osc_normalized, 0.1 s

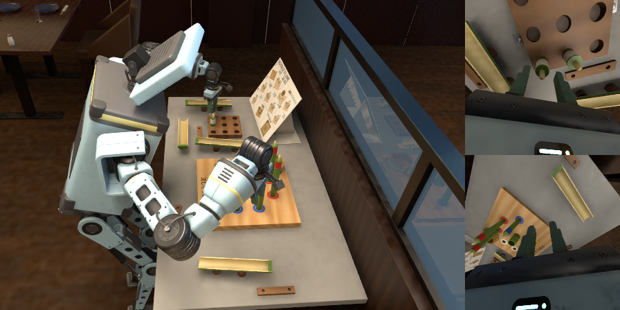R 431 -396 320, 14 11 -98, -68 -71 -18, 26. L 441 468 89, 0 0 -100, -60 -80 0, 45. Base. Camera 134 -1195 1193, 19 74 -64, 98 -21 5

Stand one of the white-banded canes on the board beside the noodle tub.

[0.000, 0.000, 0.000, 0.000, 0.000, 0.000, 0.53, 0.001, 0.003, -0.070, 0.000, 0.000, 0.000, 0.19, 0.000, 0.000, 0.000]
